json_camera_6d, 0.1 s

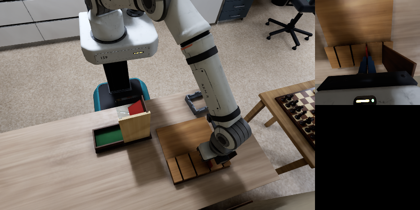R 184 187 659, -4 53 85, 96 -23 19, 3. Base. Camera 709, 5 -54 -84
{"arm": {"position": [0.184, 0.187, 0.659], "rotation": [-0.294, -0.818, 0.495, 0.955, -0.230, 0.187], "gripper": 0.003}, "base": [0.000, 0.000, 0.000]}

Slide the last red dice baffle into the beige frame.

{"arm": {"position": [0.183, 0.184, 0.654], "rotation": [-0.294, -0.817, 0.496, 0.955, -0.230, 0.187], "gripper": 0.003}, "base": [0.000, 0.000, 0.000]}
